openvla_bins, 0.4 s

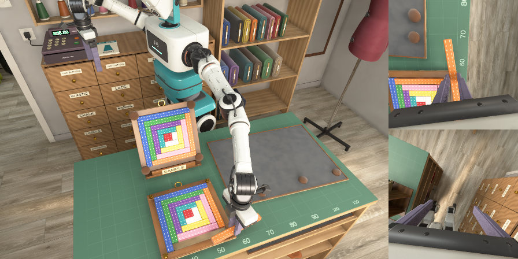R -474 -317 1229, 0 74 67, -55 -56 62, 128. L 143 348 916, 0 74 68, 46 60 -65, 23. Base. Camera 939, 0 -74 -68

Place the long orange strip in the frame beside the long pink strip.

128 127 129 128 128 128 255 126 128 128 128 128 128 0 128 128 99
